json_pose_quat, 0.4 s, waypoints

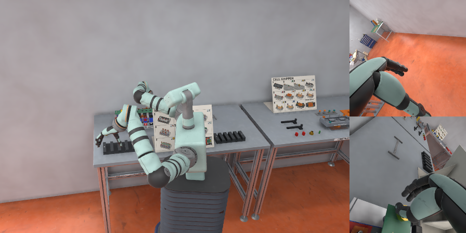R 270 -617 135, -1 0 -100, -99 14 1, 19, tips 20 29 101, 20 60 105, 5 60 105. L 397 298 457, 1 1 -100, -100 0 -1, 81, tips 13 10 103, 18 -89 104, 3 -90 105. Base. Camera 88 1380 1287, 2 -85 -52, -100 -4 4
{"right": {"position": [0.270, -0.617, 0.135], "rotation": [0.005, 0.655, -0.756, -0.002], "gripper": 0.019, "thumb": [0.020, 0.029, 0.101], "index": [0.020, 0.060, 0.105], "middle": [0.005, 0.060, 0.105]}, "left": {"position": [0.397, 0.298, 0.457], "rotation": [0.004, -0.707, 0.708, 0.000], "gripper": 0.081, "thumb": [0.013, 0.010, 0.103], "index": [0.018, -0.089, 0.104], "middle": [0.003, -0.090, 0.105]}, "base": [0.000, 0.000, 0.000]}

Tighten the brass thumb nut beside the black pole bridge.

{"right": {"position": [0.278, -0.614, 0.133], "rotation": [0.003, 0.659, -0.752, -0.001], "gripper": 0.053, "thumb": [0.004, 0.001, 0.102]}, "left": {"position": [0.401, 0.300, 0.455], "rotation": [0.002, -0.707, 0.708, 0.001]}, "base": [0.000, 0.000, 0.002]}
